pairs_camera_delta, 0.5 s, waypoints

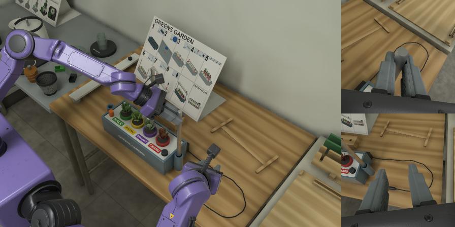R 108 150 988, 32 -11 94, 91 30 -28, 32. L 25 14 1155, 82 50 29, -20 72 -67, 15. Base. Camera 1133, 0 -68 -73

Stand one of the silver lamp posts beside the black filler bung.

R: position x=+0 y=+0 z=+0 | L: position x=+0 y=+31 z=+34 rotation rx=-0.1 ry=+0.2 rz=+0.1 grip=-15 | base forward=+0 left=+0 turn_left=+0.0
